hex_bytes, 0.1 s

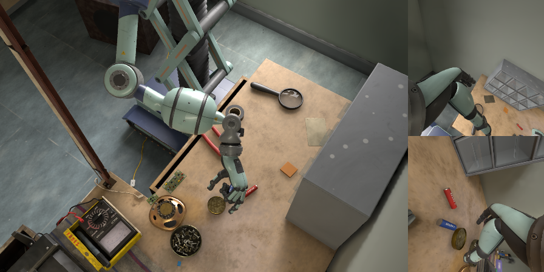R 3 1073 392, -54 72 -44, 63 0 -78, 52, tips 15 1 124, 15 92 125, 7 44 74, -10 40 66. L 216 716 922, -19 64 -74, -95 -31 -3, 96, tips 15 12 123, 21 -106 124, 4 -106 125, -13 -107 122. Camera 1127, -4 87 49, 100 4 0

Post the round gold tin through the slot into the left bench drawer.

8067FD82A8008008007598008008008008008008008008008008008007FD7FD801800800800000800800800800800800800800800800800800
